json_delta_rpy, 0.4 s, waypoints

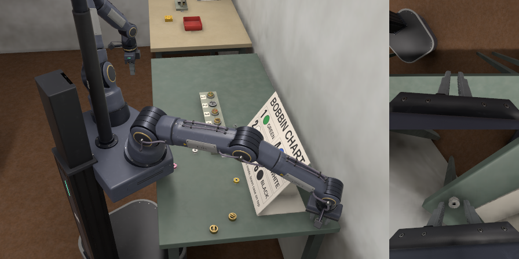R 459 -684 21, 23 13 -97, -49 87 0, 41. L 311 398 163, 0 0 -100, 58 82 0, 15. Base. Camera -406 -1085 1155, 45 61 -65, 80 -59 0

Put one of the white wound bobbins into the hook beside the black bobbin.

{"right": {"position": {"x": -0.3, "y": -0.1, "z": 0.1}, "rotation": {"roll": -0.1, "pitch": 0.0, "yaw": 0.0}, "grip": 0.01}, "left": {"position": {"x": 0.2, "y": 0.1, "z": -0.1}}, "base": {"forward": 0.0, "left": -0.1, "turn_left": 0.0}}
